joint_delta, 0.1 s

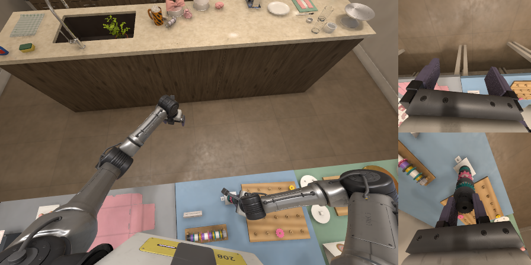R joints 59 43 -133 131 25 -67 -148, 176 -201 243, 0 0 -100, 99 -17 0, 33. L joints 32 21 -38 79 34 -94 30, 543 202 273, 0 0 -100, 0 -100 0, 94. Torso joints 678. Base. Camera 215 8 1001, 36 5 -93, 15 -99 0

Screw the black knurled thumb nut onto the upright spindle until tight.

R497499500495498503500497 B500500500
